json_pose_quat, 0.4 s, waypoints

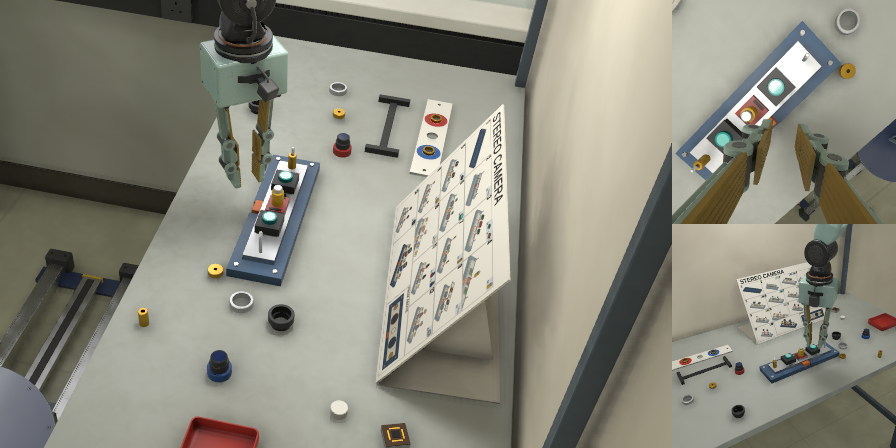R 589 285 929, 2 0 -100, -79 -61 -2, 32. Base. Camera 889 -829 1851, -9 74 -67, 98 19 8
{"arm": {"position": [0.589, 0.285, 0.929], "rotation": [0.004, -0.897, 0.442, -0.011], "gripper": 0.032}, "base": [0.000, 0.000, 0.000]}

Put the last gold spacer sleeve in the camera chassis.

{"arm": {"position": [0.542, 0.139, 0.929], "rotation": [0.014, -0.934, 0.355, 0.041]}}
